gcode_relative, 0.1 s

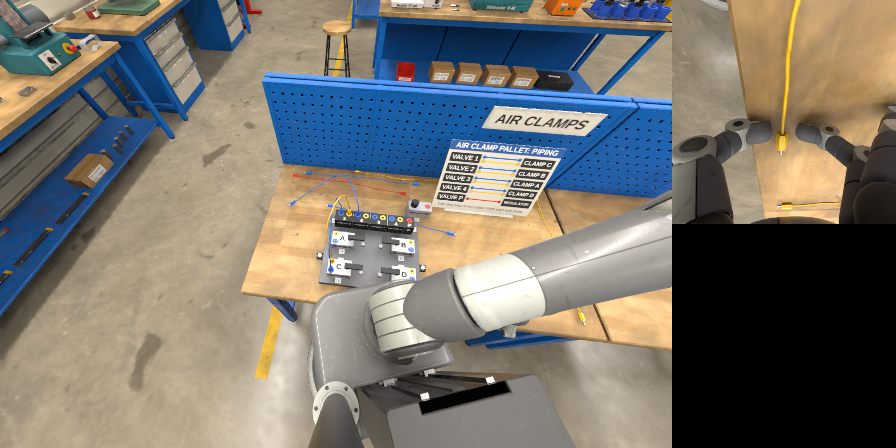R 60 -457 4, -2 -21 -98, 95 -31 5, 25, tips 0 -25 157, 30 122 159, 0 23 160, -30 124 157. Base. Camera 7 144 889, 51 -10 -85, -19 -98 0

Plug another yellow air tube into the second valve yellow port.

G91 G1 X-0.2 Y-0.6 Z-0.2 A0.0 B0.0 C0.0 S17.4
M100 (thumb) 0.0 1.1 -0.1
M100 (middle) 0.0 -1.0 0.0
